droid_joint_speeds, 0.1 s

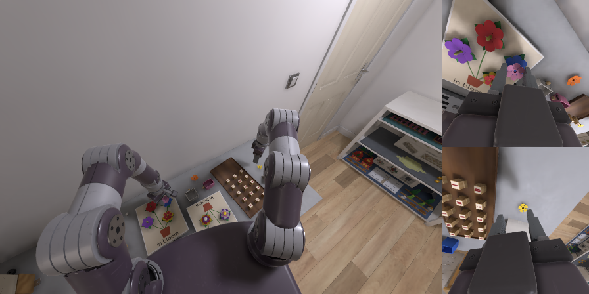R joints 26 49 23 73 1 36 -71, 481 -393 110, 0 1 -100, 70 -72 -1, 49. L joints -5 30 51 85 -1 14 50, 406 157 71, 1 0 -100, 69 -72 0, 36. Torso joints 814. Base. Head -17 50. Camera 17 -24 866, 61 -19 -77, -30 -96 0

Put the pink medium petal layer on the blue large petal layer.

[0.00, 0.00, 0.00, 0.00, 0.00, 0.00, 0.00, 0.48, 0.00, 0.05, 0.01, -0.03, 0.00, -0.02, 0.01, 0.62, 0.000, 0.000, 0.000, 0.00, 0.00, 0.00]
